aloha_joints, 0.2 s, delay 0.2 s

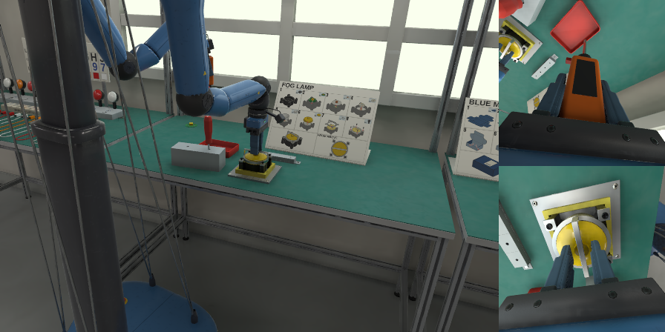R joints 6 -1 94 0 -94 -103, 428 -250 90, 0 1 -100, -99 -13 0, 28. L joints -20 20 108 7 -114 -22, 529 23 322, 20 -19 -96, 71 70 1, 46. Torso joints 830. Base. Camera -693 -817 567, 81 43 -40, 48 -88 3
[-0.357, 0.356, 1.893, 0.118, -1.991, -0.376, 0.49, 0.104, -0.017, 1.649, 0.006, -1.634, -1.802, 0.30, 0.830, 0.000, 0.000, 0.000]

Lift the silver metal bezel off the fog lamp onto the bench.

[-0.357, 0.356, 1.896, 0.118, -1.994, -0.375, 0.39, 0.103, -0.017, 1.652, 0.006, -1.636, -1.801, 0.00, 0.830, 0.000, 0.000, 0.000]
